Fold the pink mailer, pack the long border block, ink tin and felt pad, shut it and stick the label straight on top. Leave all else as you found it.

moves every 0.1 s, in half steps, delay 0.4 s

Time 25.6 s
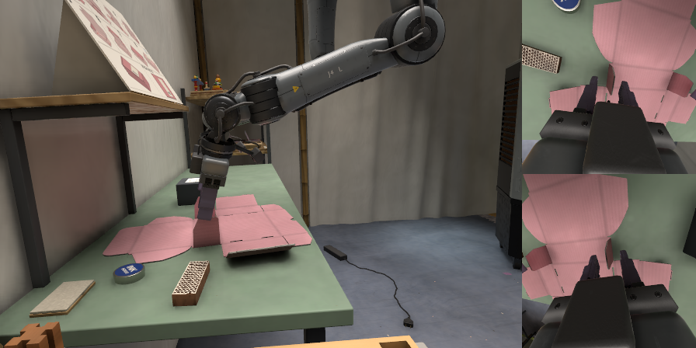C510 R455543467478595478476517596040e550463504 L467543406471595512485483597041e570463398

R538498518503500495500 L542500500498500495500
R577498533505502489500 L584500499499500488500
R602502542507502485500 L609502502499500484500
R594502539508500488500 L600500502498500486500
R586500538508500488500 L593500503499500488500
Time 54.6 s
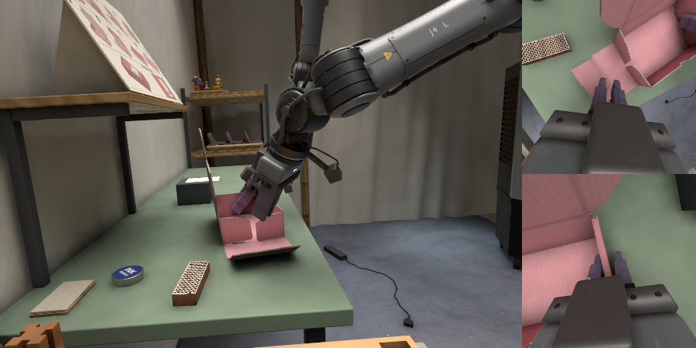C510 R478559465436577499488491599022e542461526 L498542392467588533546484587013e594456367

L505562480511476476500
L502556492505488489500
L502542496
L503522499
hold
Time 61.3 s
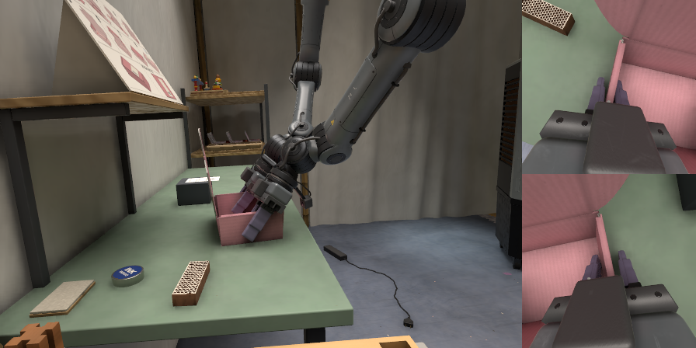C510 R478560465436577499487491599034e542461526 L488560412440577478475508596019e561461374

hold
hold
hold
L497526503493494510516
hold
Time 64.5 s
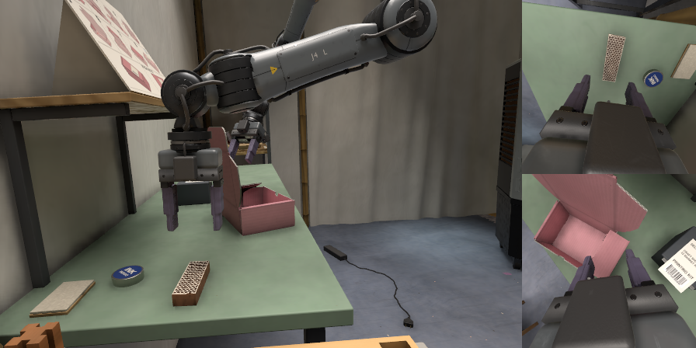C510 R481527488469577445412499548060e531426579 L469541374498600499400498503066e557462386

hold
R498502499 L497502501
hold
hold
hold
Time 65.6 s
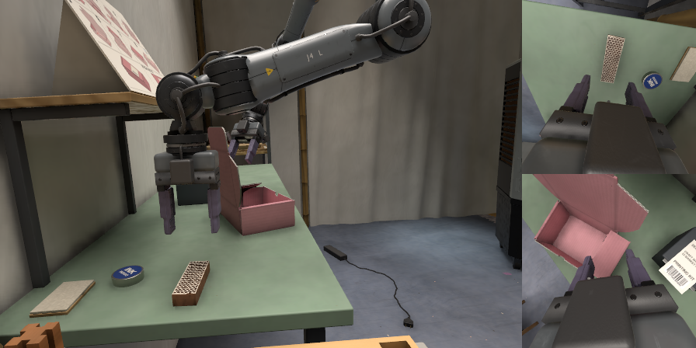C510 R481527488470578445412499548060e531426579 L469540374497600497400498503066e556462386

L589484565478542499500
L581492573483540499500
L568500577486540498500
L550512587486540498500
L531520600486542502500
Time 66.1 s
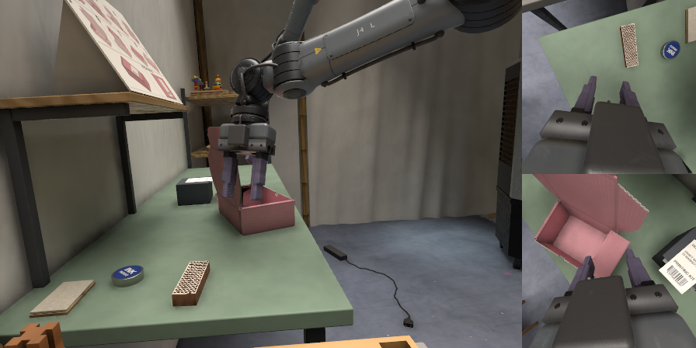C510 R481527488470577445412500548060e531426579 L492531386484595472410498543040e576457359

L504526610484544510500
L479532613481544518500
L466534603478540523500
R499500502 L468534575478532525500e412494609
L475526544484520521500
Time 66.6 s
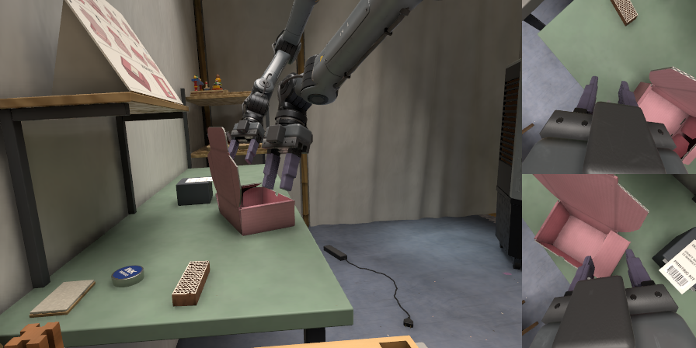C510 R481527488469578445412499548060e531426579 L506533410471590467433505574040e553449348

L486510516493508510500
L498502504
hold
hold
hold
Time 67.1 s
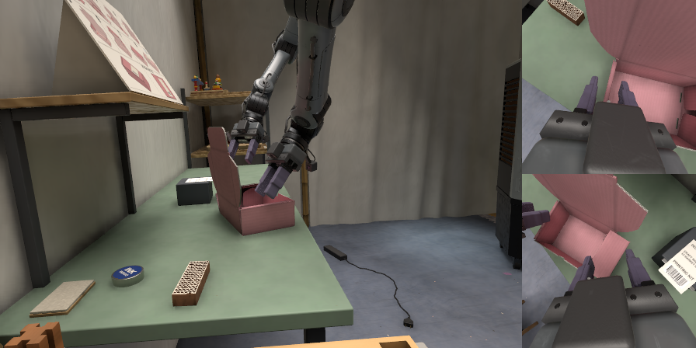C510 R481527488469578445412499548060e531426579 L499541431444575464455509589040e525449375

hold
L502500501
hold
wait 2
L493536497
L485572493500500500490
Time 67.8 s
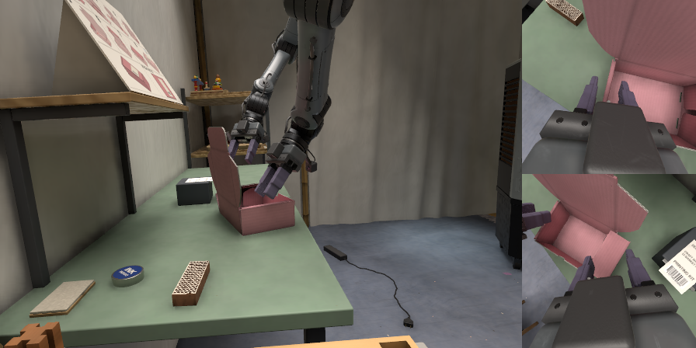C510 R481527488470578445412499548060e531426579 L499541431444575464455509589040e525449375

L487582494
L491570496500502500474
L496540498
L500512500
hold
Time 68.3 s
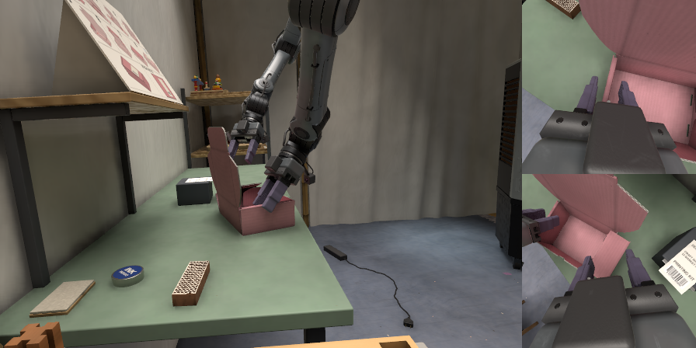C510 R481527488470578445412499548060e531426579 L497551430444575464455509589040e528451379

R501502498499502497514 L498502495
R501506489499514482500 L490502482498504499500
R497512477500526467500 L482502463498510499500
R495518467498534453500 L470500440498516499500
R497524463496540446500e463534456 L466500429498518499500e465472447
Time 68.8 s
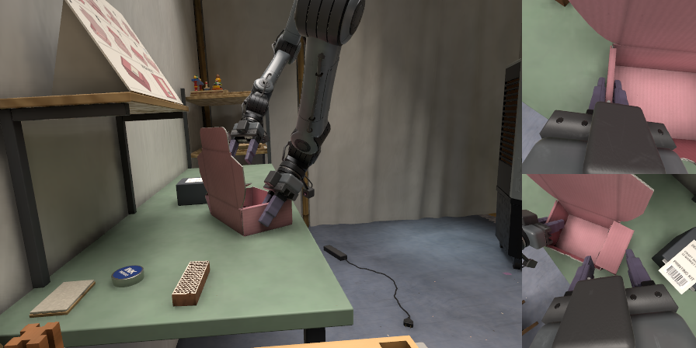C510 R481527488470578445412500548060e531426579 L496558430444575465456509589016e531453385

R499528464498542442500 L467500438498516499500
R497530468498542442500 L473502453498514499500
R499532473498542442500 L488510474
R502534477497540444500 L497520488
R503532484499526460500 L500520496
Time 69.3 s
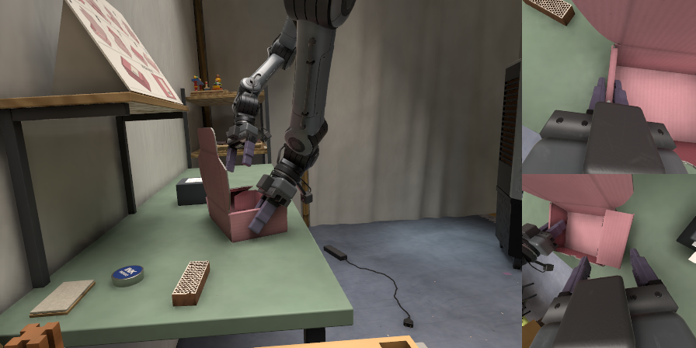C510 R481532480486585449436531570074e526433572 L490558418440575472467509594016e526449376

R503526493500512480500 L500516496497502501500
R501514498501506494500
hold
hold
hold
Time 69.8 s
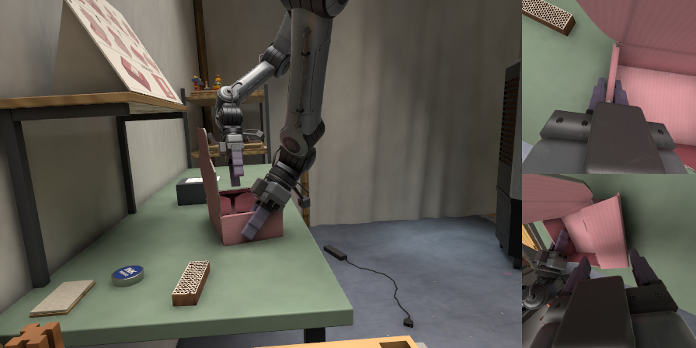C510 R480541474509585448481553583074e518442557 L487559414440576475471509595017e523447371

hold
hold
R499500502
hold
R499498502
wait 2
R477526492500488500500
R461548480500476500500
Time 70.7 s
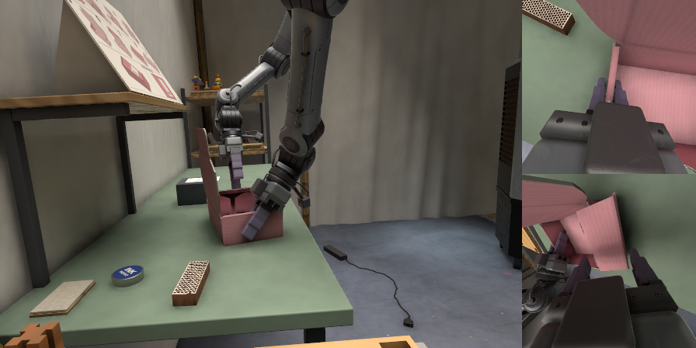C510 R480542474510585448483553583074e518443555 L487559414441576475471509595016e523447371

R475532460504482502500
R506510454510494502490
R517500457514500504500
R513500462515502505500
R509506471519502507500
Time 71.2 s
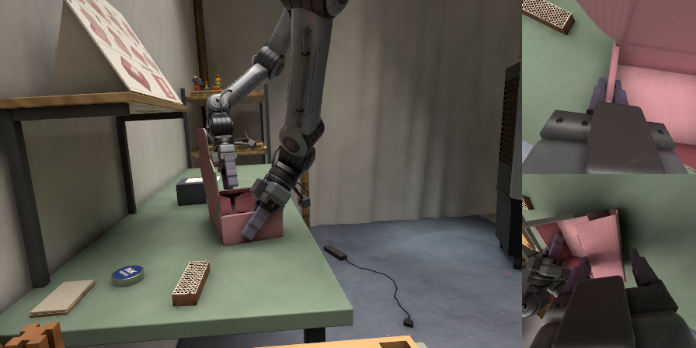C510 R475548471515585450474553581074e512444547 L487560414441577475472509595016e523447371

R507514481521500507487
R503522493521500507500
R501528503521500507492
R501524503519500507500
R501520498517500506490
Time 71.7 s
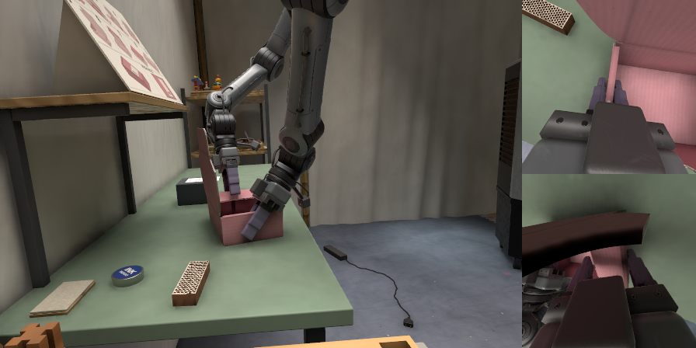C510 R478549461511592463472538588057e510447539 L487560414441577475472509595016e523447371

R497518501516500514500
R498516495515500525489e505504498
R496514498514502531500e506502505
R494512493512502532490
R493510497509502533500
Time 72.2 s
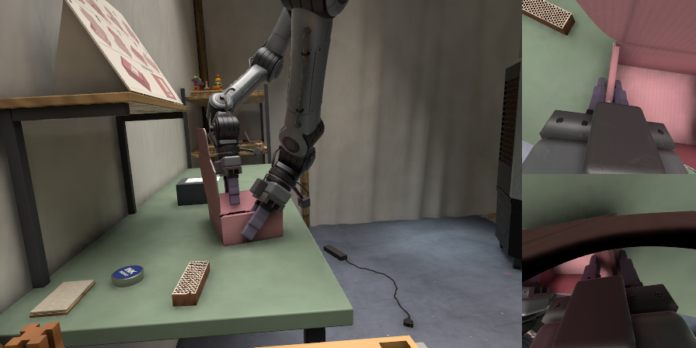C510 R477555462503598482470519594038e509449532 L487560414441577475472509595016e523447371

R494508493508504535490
R495506496506506536490
R497506492501506536500 L500512496
R498508495497504536500
R498512495492502536500
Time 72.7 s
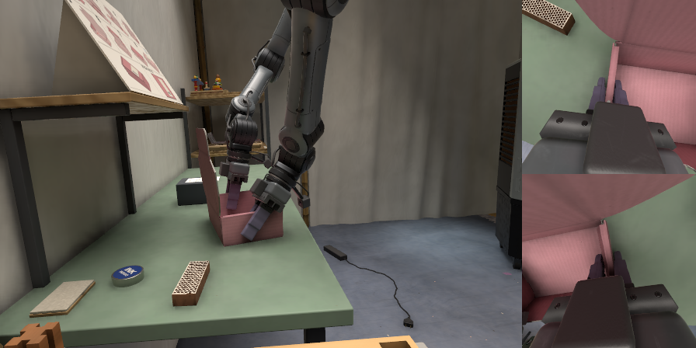C510 R474557465473596497471495595016e510449533 L487560413441577475471509595017e523446371

R498514495489500534505
R495518496489500533500
R497526497494500522500 L500518496
R502534496498502508506e513516462 L500524496
R503538497503504503504
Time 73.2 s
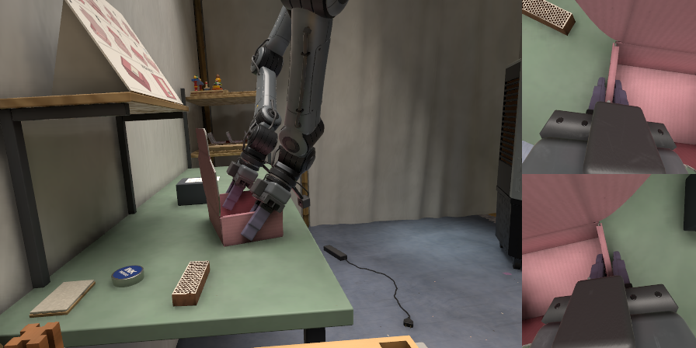C510 R472556465445583496476489597018e509448532 L487560413441577475471509595016e524446371

R503538497503502503500
R503534497
R502528496500502509505
R502528496500502509504
hold
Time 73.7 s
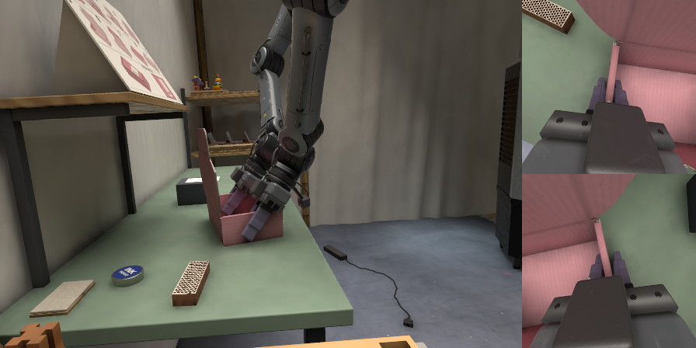C510 R471560465437577492476491597019e509449527 L488560413442577476471508595017e524446371

hold
hold
hold
hold
R502514496 L498512495
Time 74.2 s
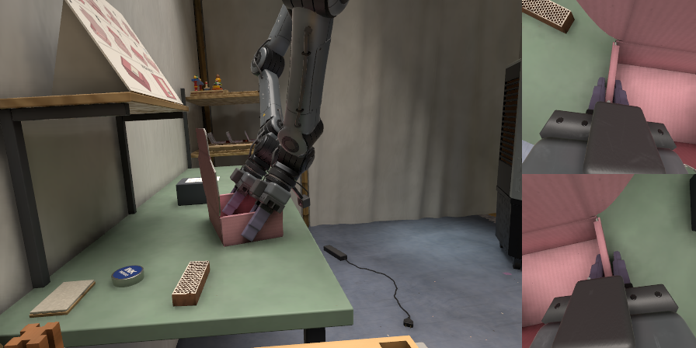C510 R471560465439578492476491597018e509450528 L488560414442578476472508596017e524446370

R502502496499504511500 L498502495
R512500499499508511500
R522502499500514509500
R529504498501518507500 L495504496495502506500
R531506495502520505500 L495506496
R523506493503514503500
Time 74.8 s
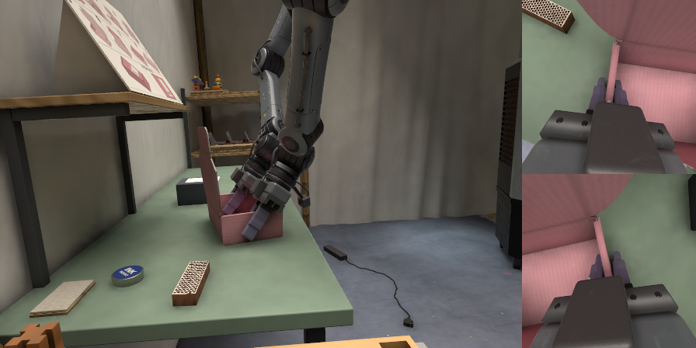C510 R471560465437577492477492597018e509450528 L488560413441577476472508596016e524447370

R515506491503508503516 L498506499496496505517
hold
L498506499
hold
hold
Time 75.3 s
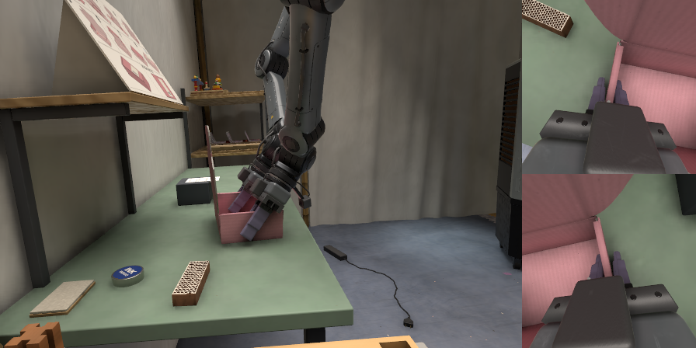C510 R476560466436577498487492599018e512452527 L487559413440577478475508596017e522446370

hold
R504504500 L504504502
R504490500 L504490502
R504478500e485492504 L503478503
R499482502 L501482503
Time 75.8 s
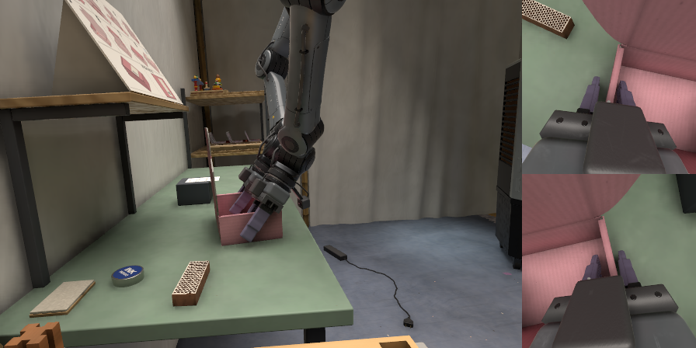C510 R476560465436577499488491599034e513452526 L487559413440576476474509596034e523446370

hold
L500500500499500502500
hold
hold
hold
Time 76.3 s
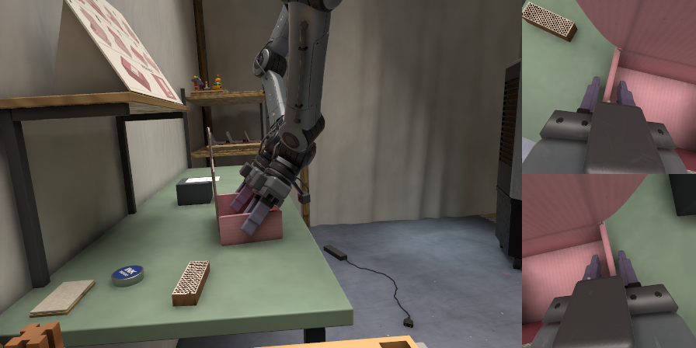C510 R477556465435576500489491599034e511451527 L487556413439575475473510596034e522445369

hold
R501502498
L500504500
R499502497
hold
hold
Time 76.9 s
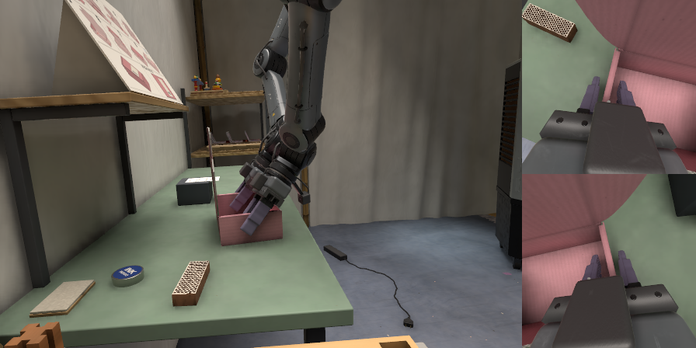C510 R477556465435576500489490599034e511451527 L487556413439575475473510596034e522445369

hold
R508454502 L510454502
R515412505503498499500 L520410500501498498500
R512422512516488490500 L519412487503494493500
R509450519526476481526 L522436471507486485500
R506456536518460475500e499458598 L528460438515468483500e569492404
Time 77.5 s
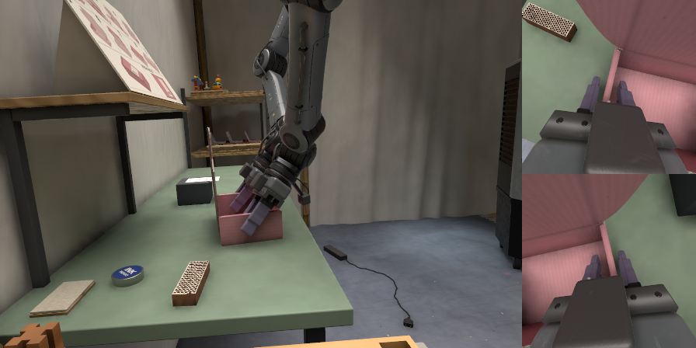C510 R477555465435576500489490599034e509450528 L487555413439575475473510596034e521443367

R501452551502448472500e510438632 L530476415521454483532
R497452560489442475500 L517486411525450489500
R500460557481438480500 L502492415523452493500
R502470554476438491500 L486494425521456497500
R503478552473440501500 L476492438521460498500
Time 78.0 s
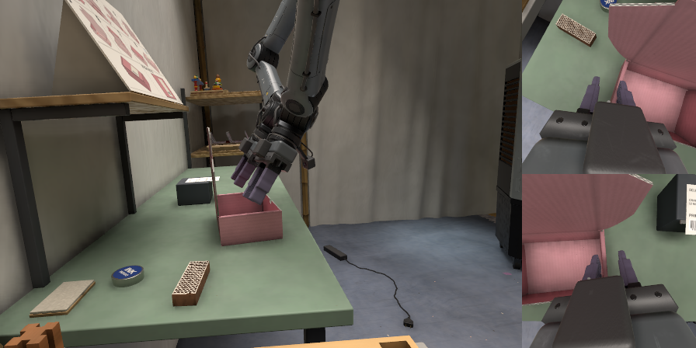C510 R480537470447585496464482592034e506438551 L494537403452583472457506590034e533438343

R507486543475450511500 L467492447519464498500e557516504
R505490533477464516500 L458494452518464495500e541524521
R501494516485482513500 L446494455521462492500e526538545
L440500459525458489500e504548563
L430510466526450486500e466550583
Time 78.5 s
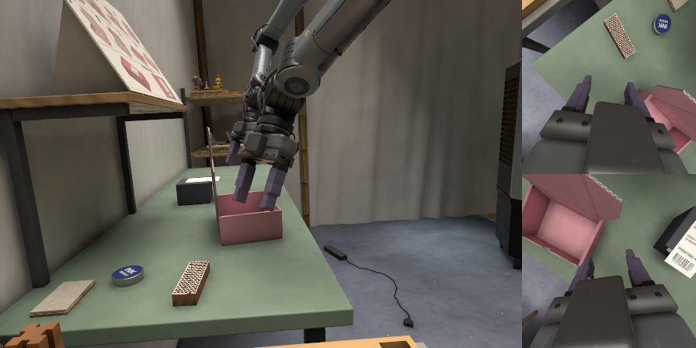C510 R480528484467585459422500563060e510420573 L493535385468591474426493567066e556440335

L425522476531446481500e430540591
L438530496528452482500
L458532505520462485500
L482522505510478492500
L493508501
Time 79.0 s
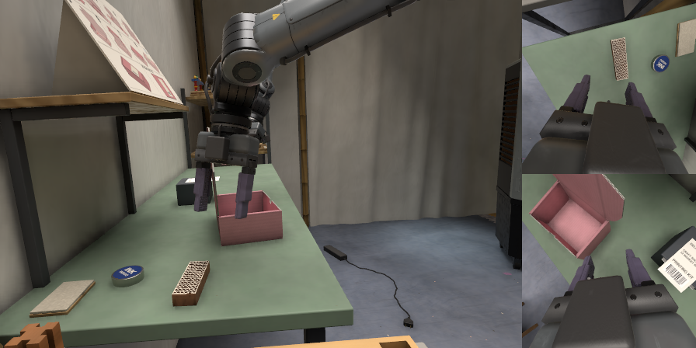C510 R481527488468577445413499549060e513417577 L479535373485598485406491531066e559451348

hold
hold
hold
hold
L499538484
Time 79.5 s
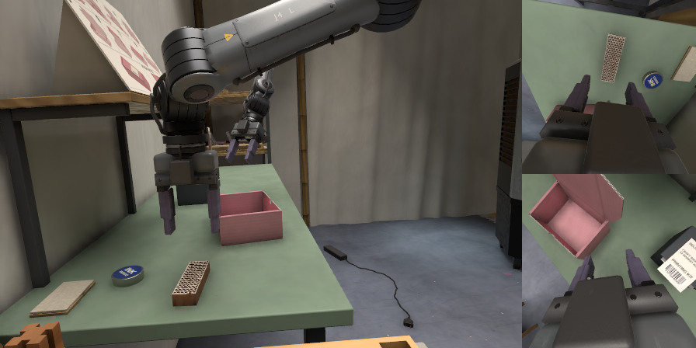C510 R481527488468577445413499549060e513417577 L469541374499600500400499502066e545454361

L496574470501500498500
L496582472501502498500
L496574485
L500556496
L501534498
L499514497
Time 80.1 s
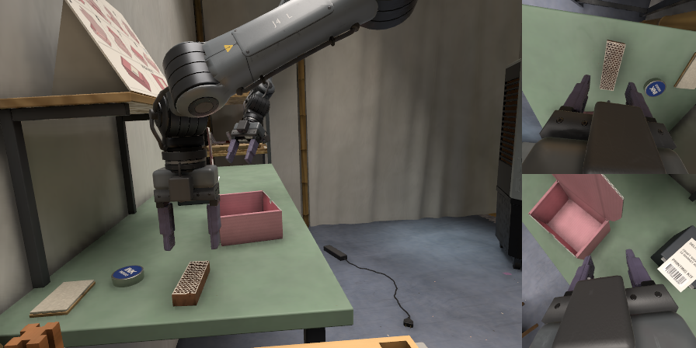C510 R481527488468577445413499549060e513417577 L469549371499600500400499502066e542453361

R500500500
hold
hold
hold
hold
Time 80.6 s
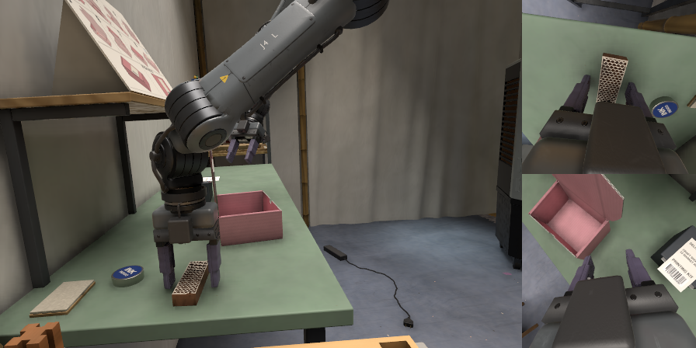C510 R481527488468577445413499549060e513417577 L468562368500600500400500503066e535451365

hold
hold
L500500500500500500464
hold
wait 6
L508488502506502501500
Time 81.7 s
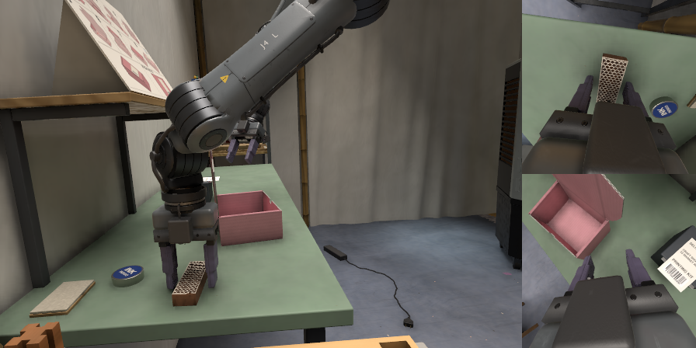C510 R481527488468577445413499549060e513417577 L468562368499600500400499503049e535451364

L523466502518506504493
L548454511525516512504e584510446
L572456535530532525500
L581458564527542532500
L575454581515546535500
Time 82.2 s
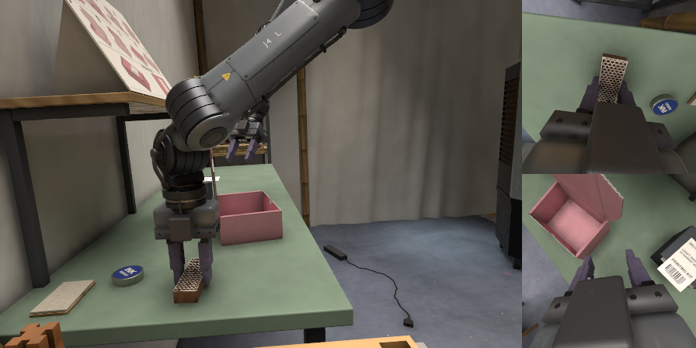C510 R481527489468577445413499549060e513417577 L469560369499600504400499504035e536451364

L559448591499546535500
L550446598486546531500
L541450602475546526500
L530456606467546520500
L518464610461548508500e472514518
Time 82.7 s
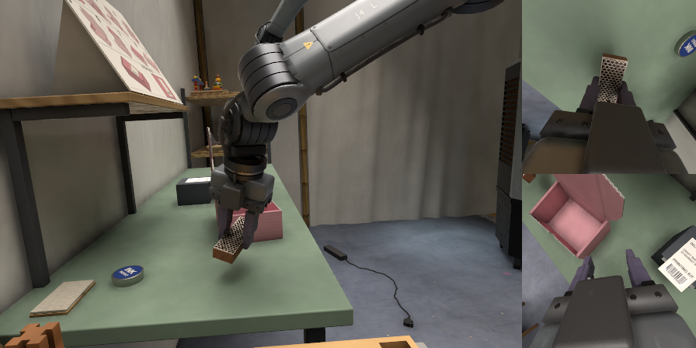C510 R481527488468577445413499549060e513417577 L487547383480595525411471535035e567453350

L503474614456550495500e426528545
L484490611459550483500e410544591
L465508609471552473500
L460518596484548468500
L461518575496538470500
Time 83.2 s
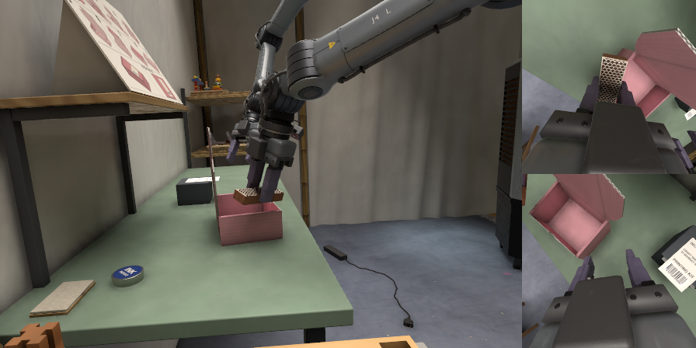C510 R481527488468577445413499549060e513417577 L497536411473596509442476578035e577452349

L474514547504524478500
L489508519504512491500
L499502502501502498500
hold
hold
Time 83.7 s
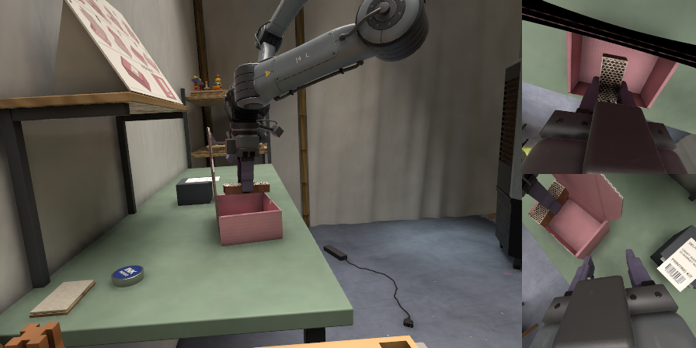C510 R481527489468577445413499549060e513417577 L488538437497600498478501598035e555461381

hold
hold
Re497502505 Le507514503
Re500506509 L500498500e511526509
R500498500e503510512 Le514532513
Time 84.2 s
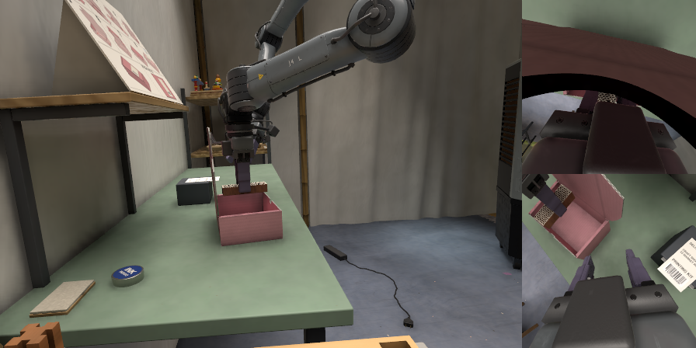C510 R481527488468577445413499549060e513417577 L487539438499600499481500598035e552461386

Re505510513 Le515534516
Re504512515 Le517538521
Re506514516 Le519542526
Re508516517 Le520542529
Re509516515 Le520542533
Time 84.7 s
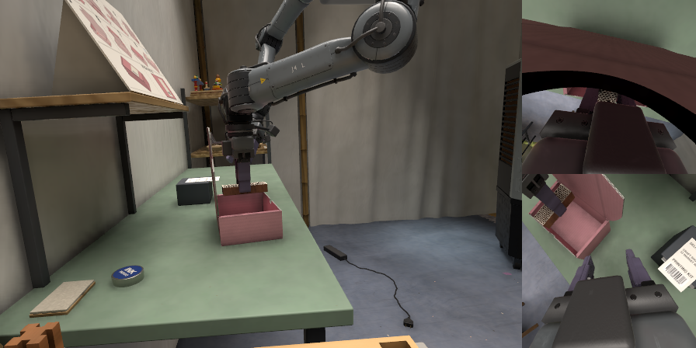C510 R481527488468577445413499549060e513418579 L487539438499600499480500598035e554466387

Re509516515 Le519542535
Re509516515 Le517540534
R500500500e509516513 Le515536534
Re508516510 Le512532532
Re507514510 Le510528527
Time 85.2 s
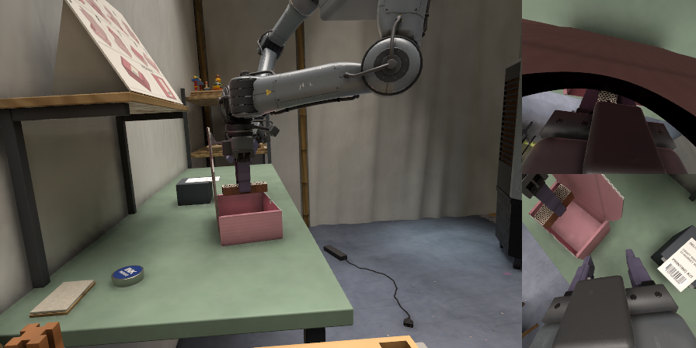C510 R481527488468577445413499549060e515422583 L487539438499600500480500598035e560477394

Re506512507 Le508522521
R500502500e504510506 L500502500e506518516
Re503506503 Le504512511
L500502500
hold
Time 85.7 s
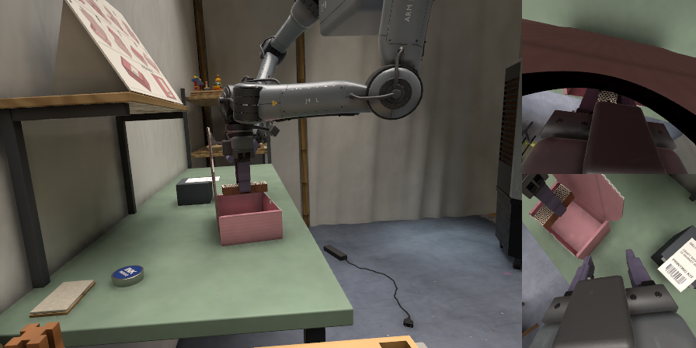C510 R481527488468577445413499549060e517427586 L487539438499600500480500598035e564486403

hold
hold
L500504500
L498528499
L494552499
L495564497
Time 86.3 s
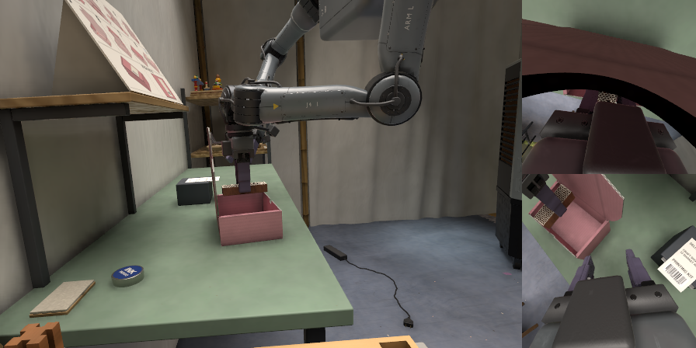C510 R481527488468577445413499549060e518428587 L487539438499600499480501598035e565489405

L496564498502502501500
L500556500
L500546500
L500538500
L500532500501500498510
